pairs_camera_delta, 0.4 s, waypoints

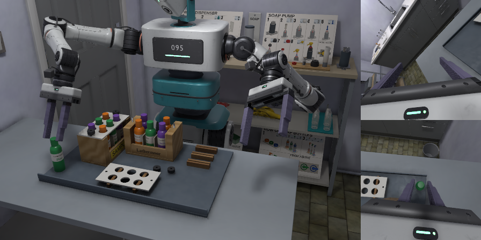R -416 53 1164, -18 98 -1, -92 -16 36, 42. L 228 44 987, -24 87 -44, -60 22 77, 128. Base. Camera 1541, -2 -89 -45

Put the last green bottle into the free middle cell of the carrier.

R: position x=+0 y=+12 z=+7 rotation rx=-0.3 ry=+0.0 rz=+0.2 grip=-40 | L: position x=+0 y=+0 z=+0 | base forward=+0 left=+0 turn_left=+0.0
